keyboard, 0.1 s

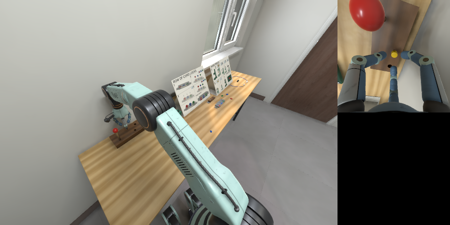R -287 552 494, -1 100 0, -50 0 87, 38, tips 0 -27 146, 24 13 147, -24 13 146. Base. Head -35 42. Camera 640, 0 67 74, 100 0 0

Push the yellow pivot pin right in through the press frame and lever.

-
